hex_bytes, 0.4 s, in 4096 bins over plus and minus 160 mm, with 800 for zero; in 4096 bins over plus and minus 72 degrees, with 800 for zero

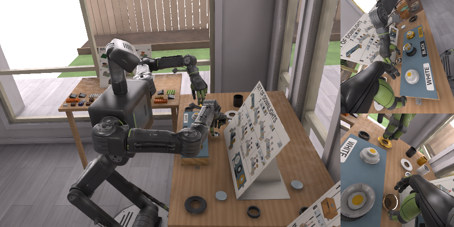R 163 873 1235, -1 100 -1, 48 2 88, 54, tips 15 12 124, 24 81 125, 6 81 125, -10 40 66, -22 39 59. L 88 787 1407, 0 100 0, -40 0 92, 54, tips 14 -13 124, 24 -82 125, 6 -82 125, -10 -40 66, -22 -39 60. Base. Camera 1752, -4 52 85, 100 8 0

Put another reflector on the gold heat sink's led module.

7F780083E8008008006EA8008008008008008008008008008008008008008008008008008008008008006F9800800800800800800800800800800800800800800800800800800
